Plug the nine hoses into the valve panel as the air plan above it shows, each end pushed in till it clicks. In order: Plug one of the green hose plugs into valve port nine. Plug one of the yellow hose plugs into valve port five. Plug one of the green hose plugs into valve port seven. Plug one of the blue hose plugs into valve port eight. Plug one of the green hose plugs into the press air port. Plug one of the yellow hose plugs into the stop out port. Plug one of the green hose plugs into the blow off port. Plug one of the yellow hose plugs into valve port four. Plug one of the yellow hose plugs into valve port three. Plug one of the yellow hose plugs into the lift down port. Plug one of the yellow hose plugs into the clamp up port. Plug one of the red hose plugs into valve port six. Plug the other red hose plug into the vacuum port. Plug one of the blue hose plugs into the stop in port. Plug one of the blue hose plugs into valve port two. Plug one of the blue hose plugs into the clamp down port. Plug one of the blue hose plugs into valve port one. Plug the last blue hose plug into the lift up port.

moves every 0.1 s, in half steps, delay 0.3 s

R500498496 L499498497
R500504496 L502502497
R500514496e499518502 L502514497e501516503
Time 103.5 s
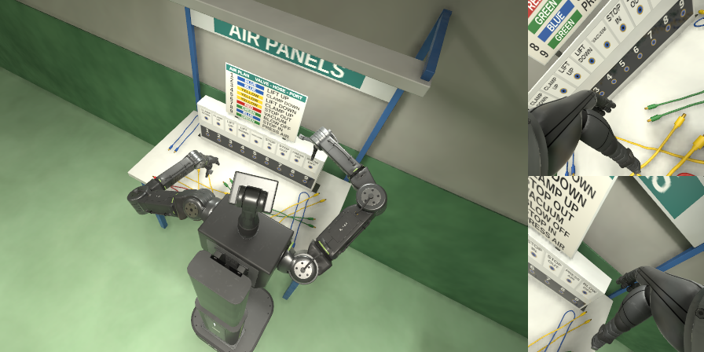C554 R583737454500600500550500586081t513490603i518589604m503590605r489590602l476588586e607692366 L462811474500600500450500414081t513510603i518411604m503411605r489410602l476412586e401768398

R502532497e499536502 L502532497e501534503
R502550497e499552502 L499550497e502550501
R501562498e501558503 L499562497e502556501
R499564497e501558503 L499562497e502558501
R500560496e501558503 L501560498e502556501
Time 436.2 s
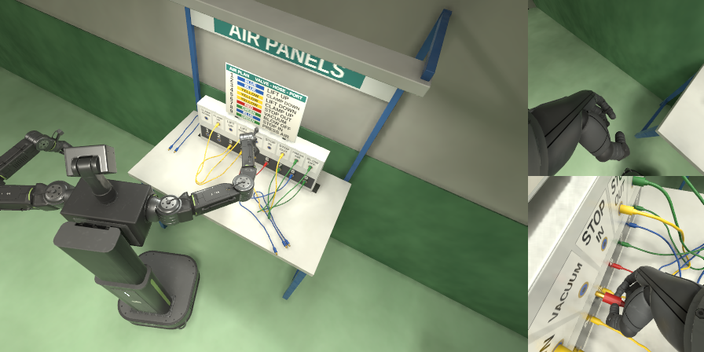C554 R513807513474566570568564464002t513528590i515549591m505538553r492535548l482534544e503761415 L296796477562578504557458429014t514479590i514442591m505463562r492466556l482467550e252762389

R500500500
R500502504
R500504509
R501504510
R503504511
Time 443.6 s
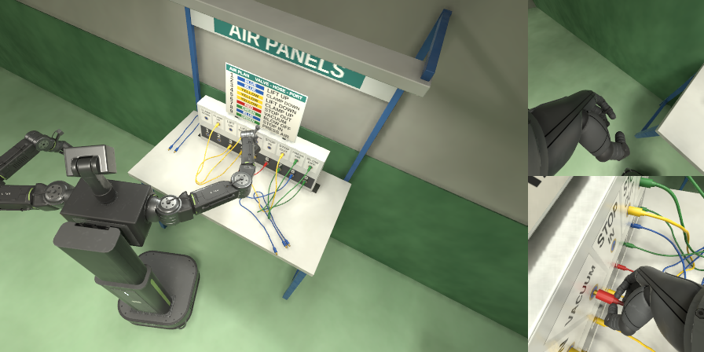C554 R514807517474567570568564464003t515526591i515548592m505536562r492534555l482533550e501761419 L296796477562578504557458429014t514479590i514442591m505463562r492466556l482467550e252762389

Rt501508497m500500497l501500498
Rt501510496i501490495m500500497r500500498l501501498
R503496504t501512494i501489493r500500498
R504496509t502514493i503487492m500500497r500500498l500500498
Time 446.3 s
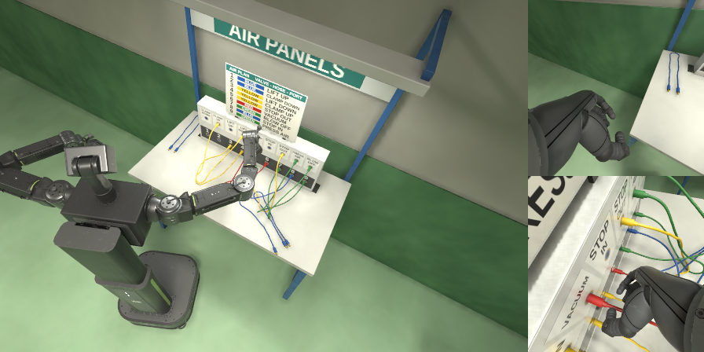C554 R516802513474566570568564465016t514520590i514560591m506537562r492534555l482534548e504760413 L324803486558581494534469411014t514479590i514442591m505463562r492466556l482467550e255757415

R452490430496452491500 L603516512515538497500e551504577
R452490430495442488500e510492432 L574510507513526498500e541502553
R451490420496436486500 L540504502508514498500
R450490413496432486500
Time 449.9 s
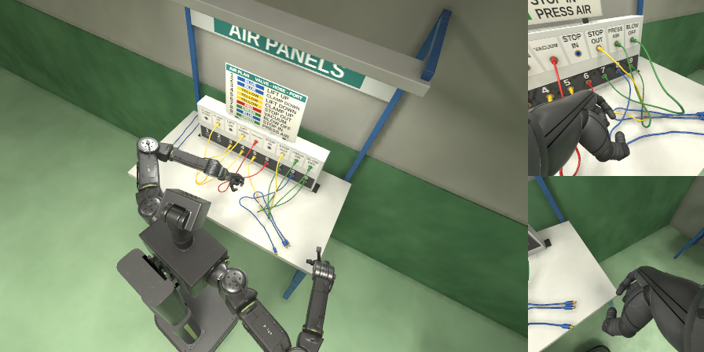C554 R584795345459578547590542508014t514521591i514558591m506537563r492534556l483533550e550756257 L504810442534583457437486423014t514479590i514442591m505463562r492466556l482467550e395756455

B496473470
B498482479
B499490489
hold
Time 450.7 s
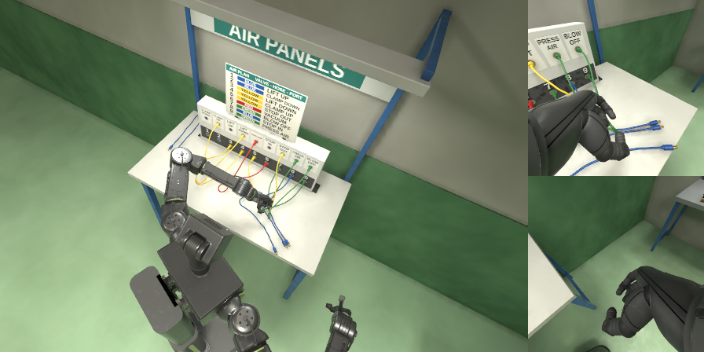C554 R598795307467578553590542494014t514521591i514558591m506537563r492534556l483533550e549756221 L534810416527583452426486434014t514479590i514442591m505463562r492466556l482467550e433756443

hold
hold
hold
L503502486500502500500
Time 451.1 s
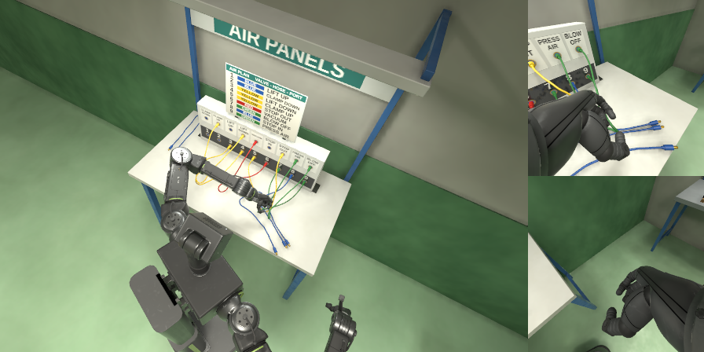C554 R597795307467578553590542494014t514521591i514558591m506537563r492534556l483533550e549756221 L534810416527583452426486434014t514479590i514442591m505463562r492466556l482467550e433756444

L511508467501504498500
L525520436502508497500
L536534412503512495500
L543550395504516493500
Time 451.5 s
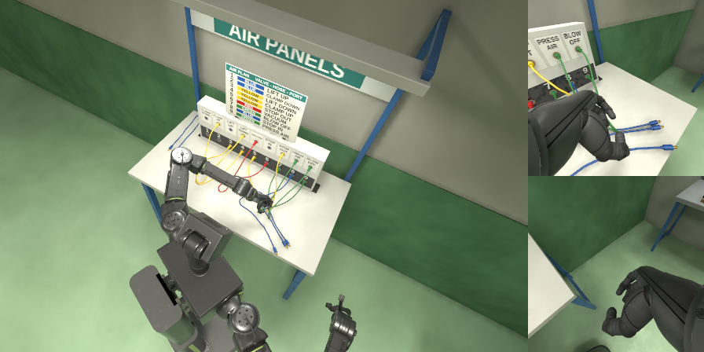C554 R597795307467578553590542494014t514521591i514558591m506537563r492534556l483533550e549756221 L534810415527583452426486435014t514479590i514442591m505463562r492466556l482467550e433756444

L545566395502520492500e594550491
L542584409503524490500
L537596427503526490500
L526602453504524489500
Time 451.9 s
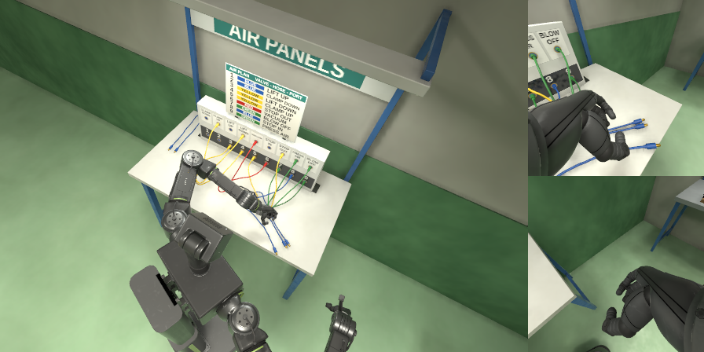C554 R597795307467578553590542493014t514521591i514558591m506537563r492534556l483533550e549756221 L541816400526584451421490440014t514479590i514442591m505463562r492466556l482467550e444761444

L518600476504522489500
L509596496503520490500e513554485
L504586509502518492500e510540487
L499568513501514494500
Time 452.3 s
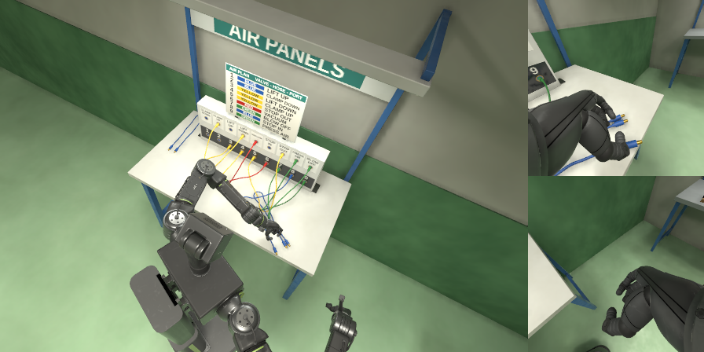C554 R598795307467578553590542494014t514521591i514558591m506537563r492534556l483533550e549756221 L547832388523583450412495452014t514479590i514442591m505463562r492466556l482467550e456771441

L499548513
L498526508501504498500
L497510505501502498500
hold
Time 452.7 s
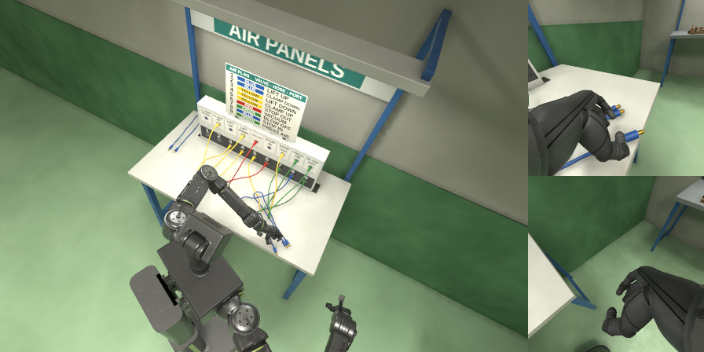C554 R598795307467578553590542494014t514521591i514558591m506537563r492534556l483533550e549756221 L548846389521583448408499461014t514479590i514442591m505463562r492466556l482467550e458779439

hold
hold
L500506496
L501512489
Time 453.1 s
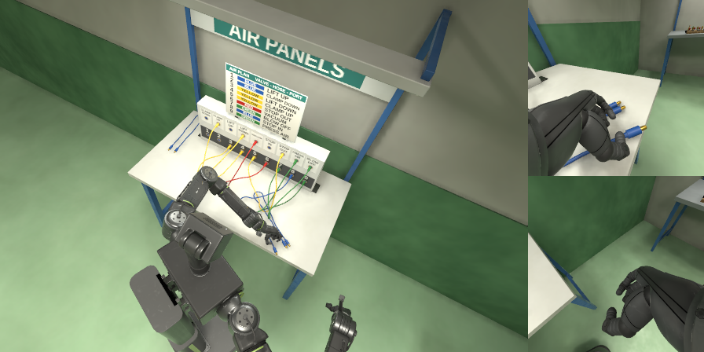C554 R597795307467578553590542494014t514521591i514558591m506537563r492534556l483533550e549756221 L548848390521583448407500463014t514479590i514442591m505463562r492466556l482467550e458781438

L504524481
L504532477
L502538476
L502534480
L500526488
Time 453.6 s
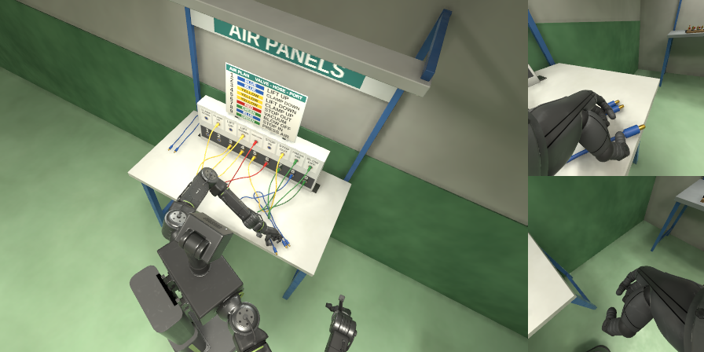C554 R597795307467578553590542494014t514521591i514558591m506537563r492534556l483533550e549756221 L549850389521583448407500463014t514479590i514442591m505463562r492466556l482467550e459783438

L498518495
hold
hold
hold
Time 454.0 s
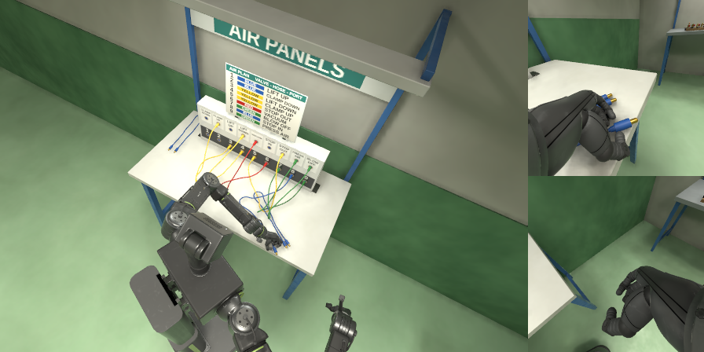C554 R598795307467578553590542494014t514521591i514558591m506537563r492534556l483533550e549756221 L550856385521583448407500463014t514479590i514442591m505463562r492466556l482467550e460789435

Lt500498500i500502500
Lt501496500i501505500
hold
Lt501497500i501505500
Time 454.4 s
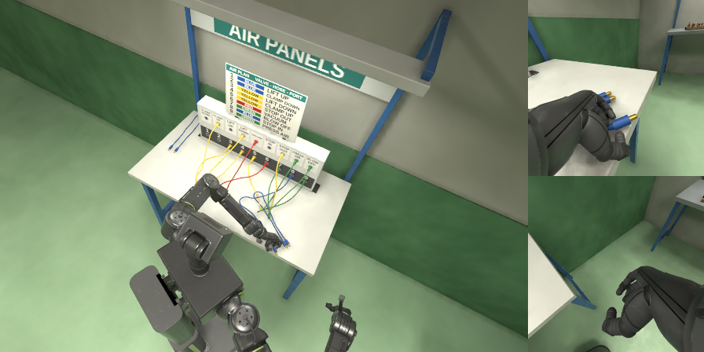C554 R597795307467578553590542494014t514521591i514558591m506537563r492534556l483533550e549756221 L550858385521583448407500463014t514479590i514442591m505463562r492466556l482467550e460790434

Lt500498500i500505500
Lt500498500i500505500
Lt500498500i500503500
Lt500497499i501504498
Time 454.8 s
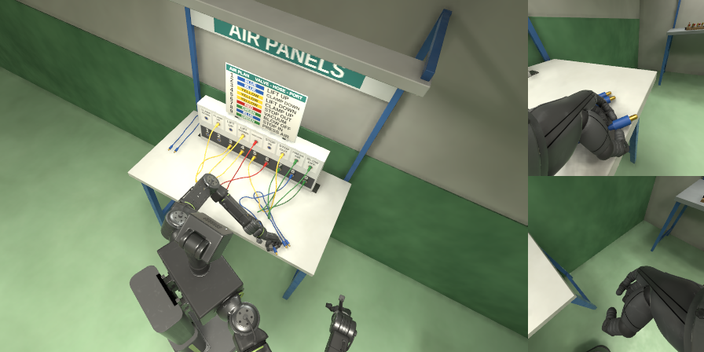C554 R598795307467578553590542494014t514521591i514558591m506537563r492534556l483533550e549756221 L550858385521583448407500463008t515476590i515446591m505463562r492466556l482467550e460790434

Lt501488494i502512493m500500498r500500498l501500499
Lt502480488i504519486m500500497l501500498
Lt503478486i505520485r500500497
L498488499m500500497l500500498
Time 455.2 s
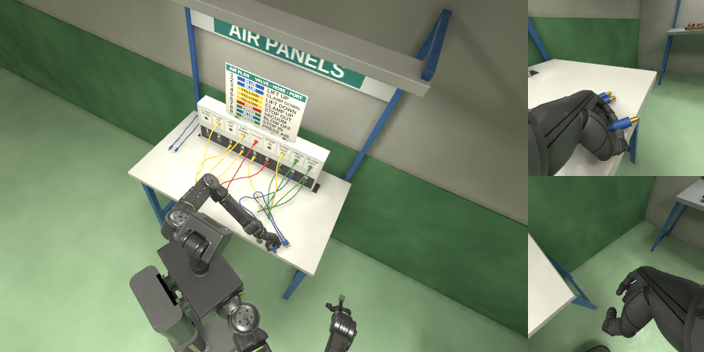C554 R597795307467578553590542494014t514521591i514558591m506537563r492534556l483533550e549756221 L550858385521583448407500463005t515474591i515450592m505463562r492466556l482467550e460790434

L498476499i505521485r500500498l500500498
L497458501m500500497r500500498
L497448501r500500498l501499498e505458516
L497448501e506458515
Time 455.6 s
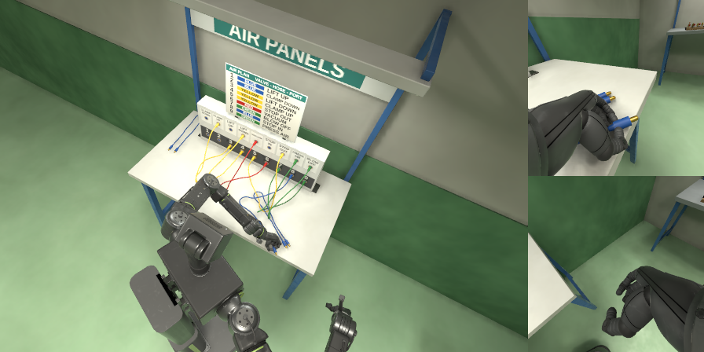C554 R598795307467578553590542494014t514521591i514558591m506537563r492534556l483533550e549756221 L550857385521583448407500463003t515472590i515451591m505463559r492466553l482467548e460790434

L497456501m500500498r500500498l500500498e505466512
hold
L498486499
Lm500499498r500499498l500499499
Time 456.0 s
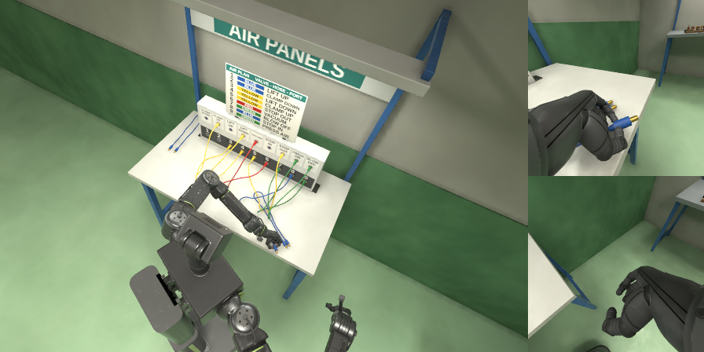C554 R597795307467578553590542494014t514521591i514558591m506537563r492534556l483533550e549756221 L550850385521583448407500462003t515472591i515451592m505463556r492466550l483466545e461784437

hold
hold
L483488502499494502500
L468476505497484505500r499499499
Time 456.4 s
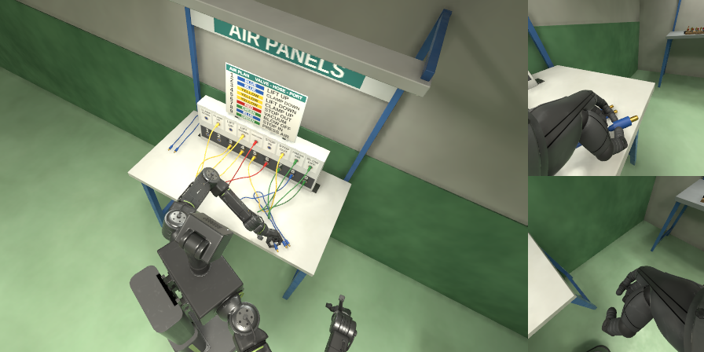C554 R598795307467578553590542494014t514521591i514558591m506537563r492534556l483533550e549756221 L550847385521583448407500463003t515472591i515451592m505463554r492466549l482466544e461782438

L439456511496468511500
L415438521493452517500
L398426535489442519500
L394420550487436520500e402460519
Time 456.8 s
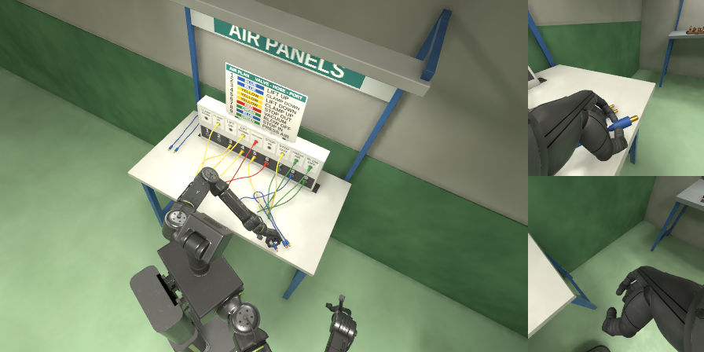C554 R598795307467578553590542494014t514521591i514558591m506537563r492534556l483533550e549756221 L548845385522583449409499460003t515472591i515451592m505462553r492465547l482465543e459782438

L399422569485434519500e400450515
L405424587483434518500e397440508
L420430602480434516500e396442501
L429434614478434515500e400440494
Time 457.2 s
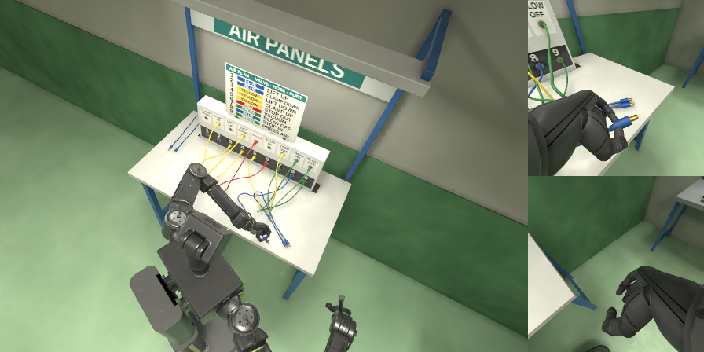C554 R597795307467578553590542494014t514521591i514558591m506537563r492534556l483533550e549756221 L533834390529583452426488434003t515472590i515451592m505462553r491465547l482465543e444778441

L444442624476432514500
L456446631475432511500
L469454636475432509500
L480458638476432505500
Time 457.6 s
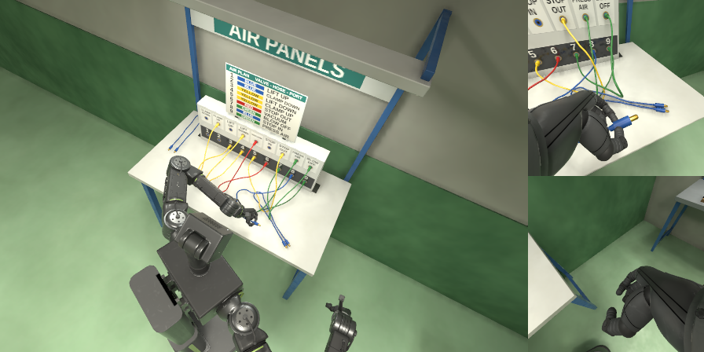C554 R597795307467578553590542494014t514521591i514558591m506537563r492534556l483533550e549756221 L519821406540581456458473413003t515472590i515451592m505462553r491465547l482465543e426769442

L489464638476432502500
L499468637475432500500
L507474635476432498500
L516478631475432495500
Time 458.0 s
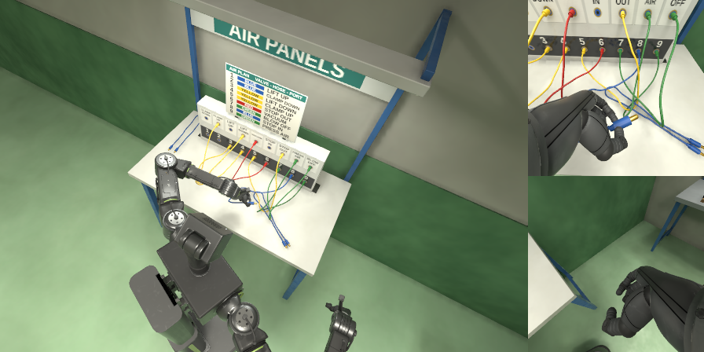C554 R597795307467578553590542494014t514521591i514558591m506537563r492534556l483533550e549756221 L514813429552577462495459409003t515472590i515451592m505462553r491465547l482465543e416763440

L523482627477432492500e545494514
L529484624478432490500
L534488620480432487500
L538492616483432486500
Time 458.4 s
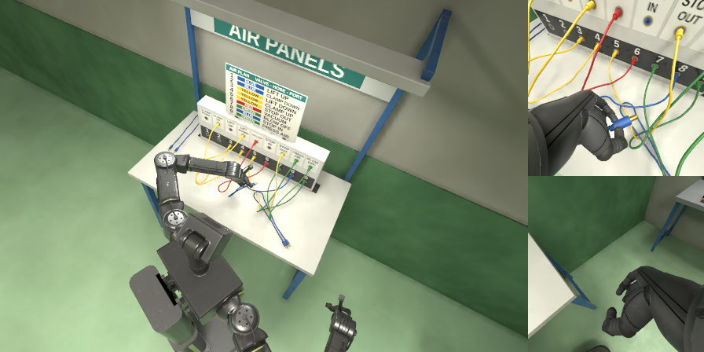C554 R597795307467578553590542494014t514521591i514558591m506537563r492534556l483533550e549756221 L515808453565572474529445421003t515472590i515451592m505462553r491465547l482465543e418762440

L542494609485436485500
L545496603488440484500
L542500592492454486500
L541502583494468490500
